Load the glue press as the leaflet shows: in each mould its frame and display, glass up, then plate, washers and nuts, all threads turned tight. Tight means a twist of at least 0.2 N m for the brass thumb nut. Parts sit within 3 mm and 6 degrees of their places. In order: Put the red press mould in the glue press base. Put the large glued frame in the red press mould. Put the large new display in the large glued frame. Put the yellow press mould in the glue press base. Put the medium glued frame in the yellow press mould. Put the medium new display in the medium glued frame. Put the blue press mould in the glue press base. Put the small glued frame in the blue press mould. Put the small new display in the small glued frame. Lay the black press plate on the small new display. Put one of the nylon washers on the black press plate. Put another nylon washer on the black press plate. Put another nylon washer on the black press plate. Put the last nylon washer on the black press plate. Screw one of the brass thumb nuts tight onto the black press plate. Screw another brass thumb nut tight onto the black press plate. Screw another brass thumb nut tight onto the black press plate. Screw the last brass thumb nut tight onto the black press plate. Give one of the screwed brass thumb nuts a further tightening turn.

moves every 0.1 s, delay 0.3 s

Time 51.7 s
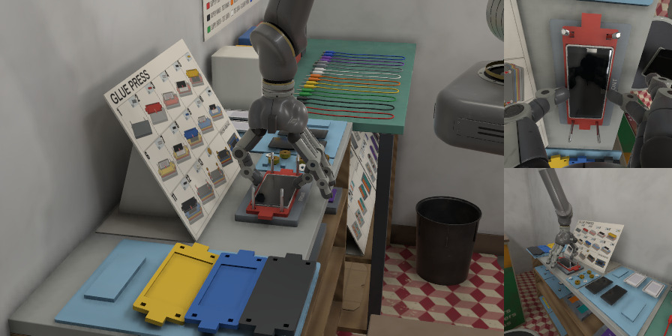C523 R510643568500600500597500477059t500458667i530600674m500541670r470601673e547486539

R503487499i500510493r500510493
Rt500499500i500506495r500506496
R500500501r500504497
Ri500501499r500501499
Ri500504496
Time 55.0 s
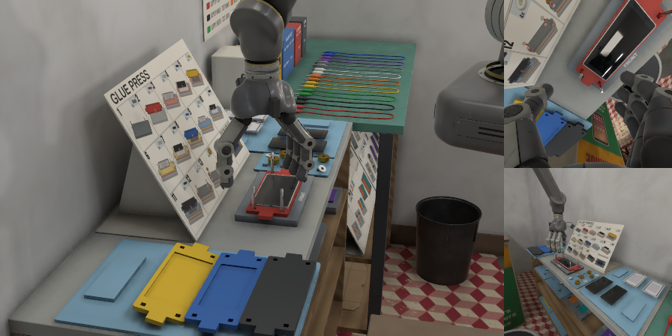C523 R502629545502600500591498541106t500430676i530559678m500559678r470560678e556479530

R489500477498468500500t500502500i500499500m500499500r500499500
R490501477498468499500t500504501i500496500m500496500r500496500
R489501477499469500500t500502500i500499500m500499500r500498500
R489501476498469500500t500506500
R490501476498468499500t500503500i500499500m500499500r500499500
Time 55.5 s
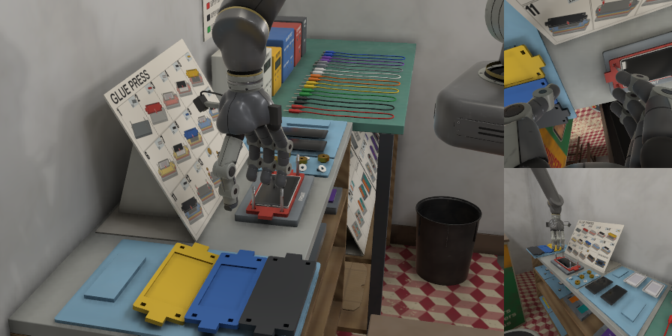C523 R496630531503600499548499588090t500440676i530553678m500553678r470554678e554481529

R490501478498468500500t500509500i500496500m500496500r500495500e491506505
R490501477498468500500t500502500i500499500m500500501r500499500e491506505
R490501476498468500500i500502500m500502500r500501500
R489501476498468500500
R488501475498468499500i500502500
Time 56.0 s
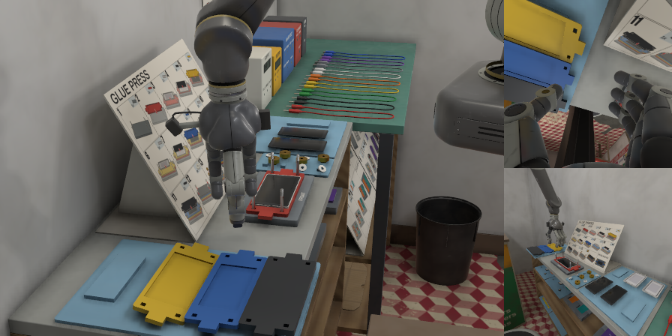C523 R490630518505600499487502599080t500446676i530550678m500549678r470550678e549484530

R488501474498469499500
R488501474497469500500
R487502472497468500500
R487503471498468500500
R487505471498471500500
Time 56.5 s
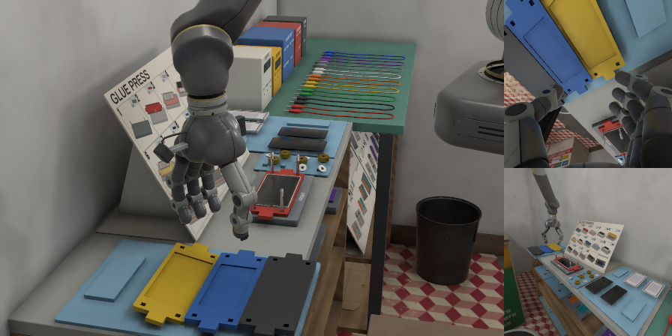C523 R484631504507600499431505572083t500446676i530552678m500552678r470551678e543490529

R489507475498477500500
R492511482498485500500
R496516490
R498515495
hold
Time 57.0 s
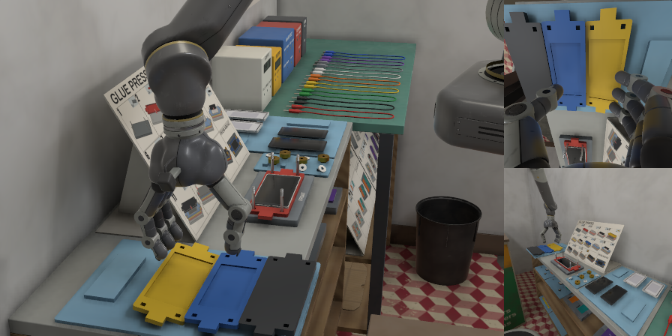C523 R477634489508600499404508527083t500446676i530552678m500552678r470552678e536498527

R501501500
R501499501500500501500
hold
hold
R499506499
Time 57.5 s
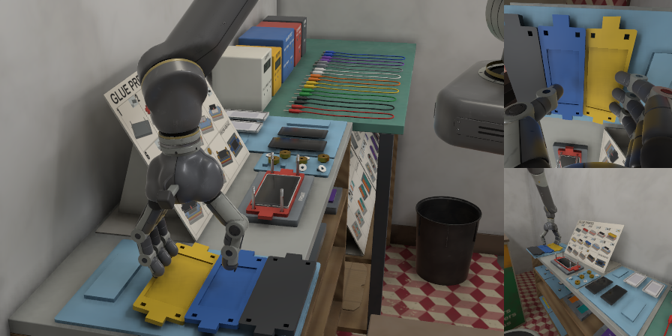C523 R476639487508600498403508525083t500446676i530552678m500552678r470552678e533503525

R498511498
R499512499
R499510500499500500500
R496505501
R492501503
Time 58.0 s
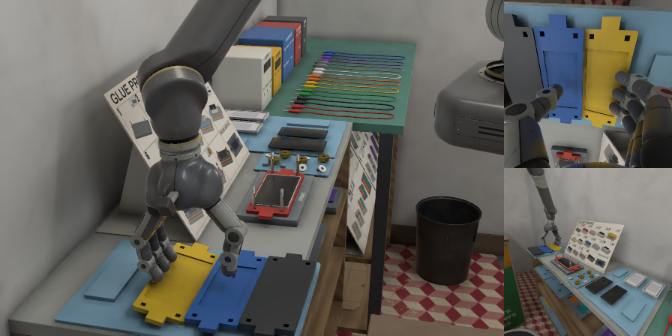C523 R475642486507600498403508524083t500446676i530552678m500552678r470552678e532504525

R490500503
R490500503r500501500
R490501503
R490499503
R491493502501500503500i500502500
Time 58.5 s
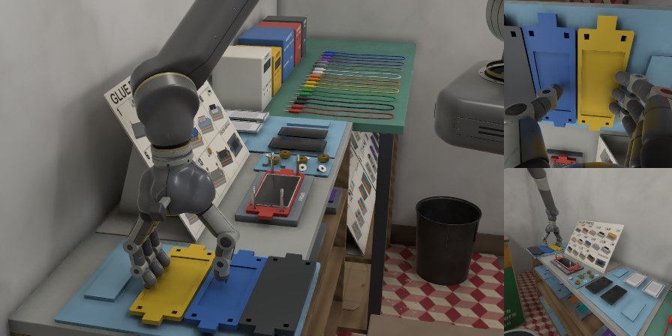C523 R472644487507600498403508524082t500446676i530551678m500551678r470551678e530507525

R492488503502500506500i500501500
R490489504502500508500
R488495505502500509500
R492499503
R497500500501500502500
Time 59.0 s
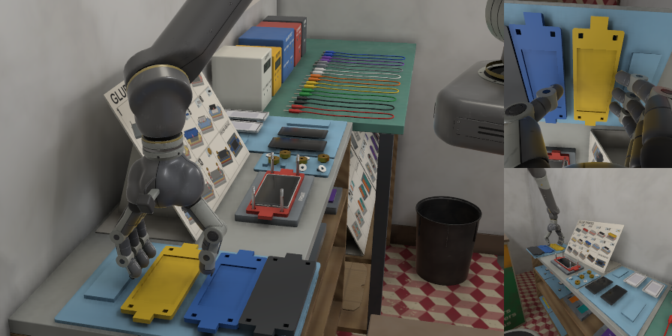C523 R467640489501600499403501524083t500446676i530552678m500552678r470552678e531507525

hold
R501500500500500500500
hold
R501505500500500499500
R501510499
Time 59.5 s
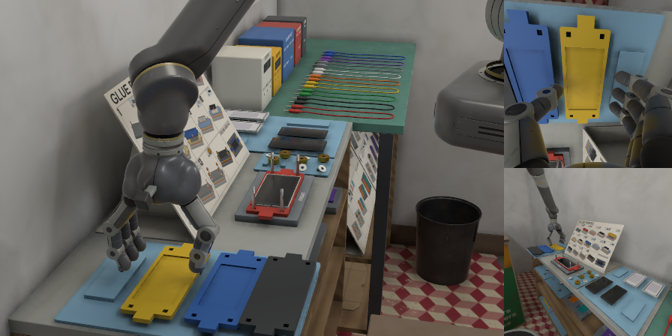C523 R463640490494600501403494524083t500446676i530552678m500552678r470552678e533504523

R500512499
R500510500
R505505500
R509501498
R511500497
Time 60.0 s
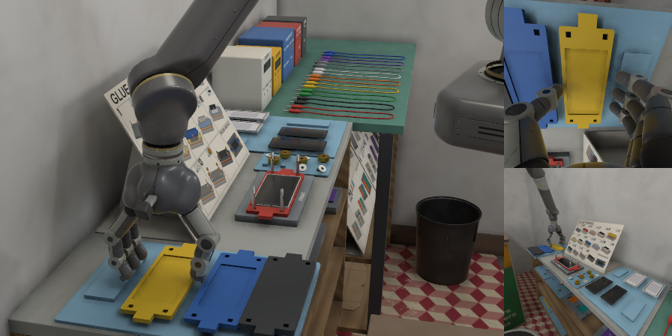C523 R464644490495600501403495524083t500446676i530552678m500552678r470552678e531507522

R512500497500500499500
R507494499499500498500t500494500
R500489500499500497500t500493500
R493491502500500497500
R490496503500500497500t500499500
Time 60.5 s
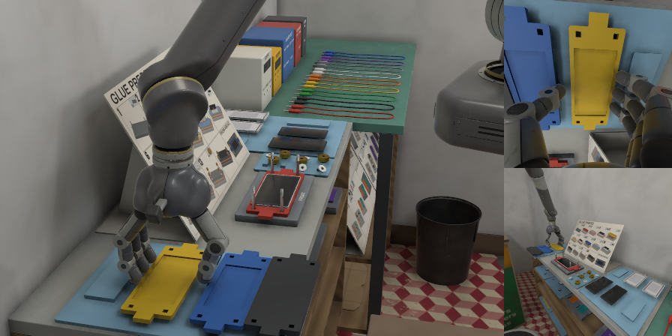C523 R468644489496600501403496525078t500450676i530552678m500552678r470552678e532506522

R494499503t500501500
R498499501
hold
R500500500
R500502500
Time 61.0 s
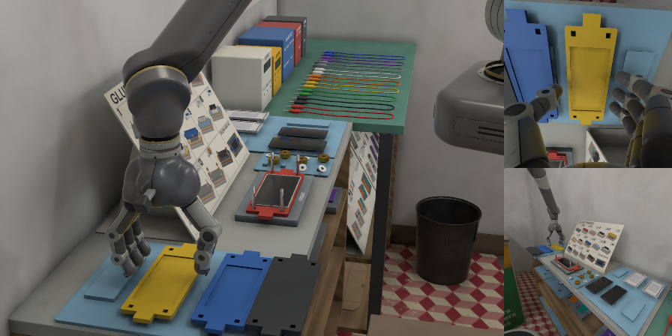C523 R465641490500600500403500525084t500445676i530552678m500552678r470552678e531507524

R499506500499500501500
R498511499
R498512499500499501500
R499510500
R501509500
